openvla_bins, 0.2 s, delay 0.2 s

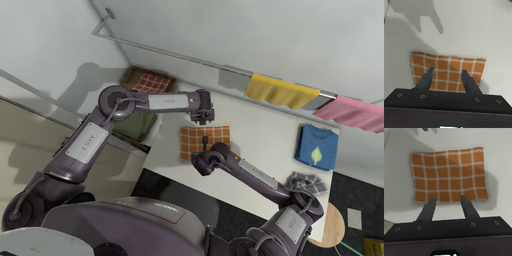R 61 127 847, 8 -4 100, 100 -4 -8, 55. L 58 -38 905, 9 25 97, 100 -3 -8, 60. Base. Camera 988, -9 -32 -94

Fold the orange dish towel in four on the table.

129 133 143 128 128 128 127 130 133 144 128 128 128 140 128 128 128
